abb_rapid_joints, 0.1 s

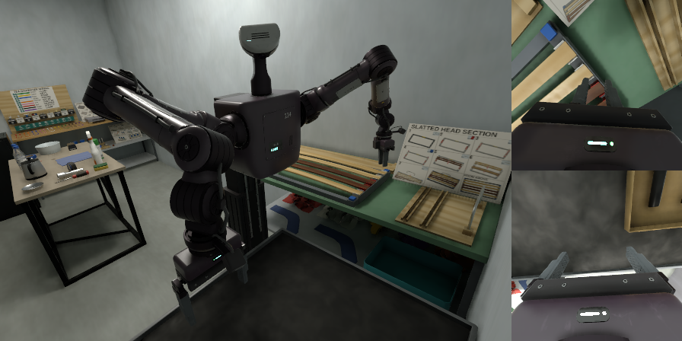R joints -3 124 -7 107 -69 29 111, 387 -476 1042, 0 0 -100, 0 -100 0, 110. L joints 126 20 114 110 50 18 9, 278 559 930, 9 -4 -100, 74 -67 9, 30. Torso joints 735. Base. Camera 708 -632 1441, -69 60 -40, 68 72 -9
T_ROB_R: MoveAbsJ [-3.2,123.5,-7.4,107.1,-68.7,28.7,111.3], vmax, fine, tool0;
T_ROB_R: g_MoveTo 110.0;
T_ROB_L: MoveAbsJ [125.9,20.2,113.5,109.9,50.2,17.5,8.6], vmax, fine, tool0;
T_ROB_L: g_MoveTo 29.6;
Set_torso [735.5];
Set_base [0.0,0.0,0.0];

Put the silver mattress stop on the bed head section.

T_ROB_R: MoveAbsJ [-3.2,123.5,-7.5,107.1,-68.7,28.6,111.3], vmax, fine, tool0;
T_ROB_L: MoveAbsJ [127.6,19.3,119.6,102.8,46.5,21.3,23.7], vmax, fine, tool0;
Set_torso [736.5];
Set_base [-0.1,0.0,0.0];
